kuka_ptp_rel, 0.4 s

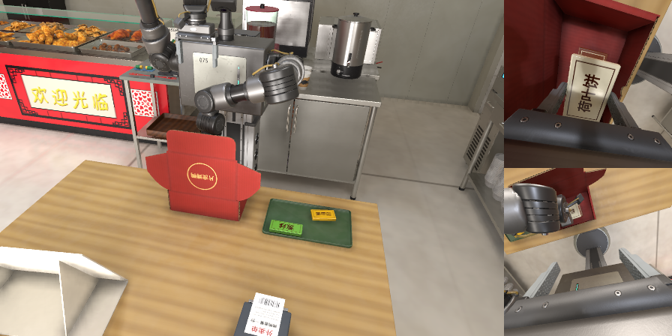R joints 157 6 -101 108 -57 62 -155, 317 -13 488, 0 0 -100, 0 -100 0, 110. L joints 102 9 -110 115 -69 4 108, 425 69 121, 0 1 -100, -100 -5 0, 74. Torso joints 733. Base. Camera 1421 447 836, -82 -19 -54, -25 97 4

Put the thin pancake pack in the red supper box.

R: PTP_REL {A1 -0.03, A2 0.31, A3 -0.04, A4 0.23, A5 0.00, A6 -0.07, A7 -0.06}
L: PTP_REL {A1 0.11, A2 -0.71, A3 -0.06, A4 -0.56, A5 0.11, A6 0.28, A7 0.17}
L: GRIP(61.5)
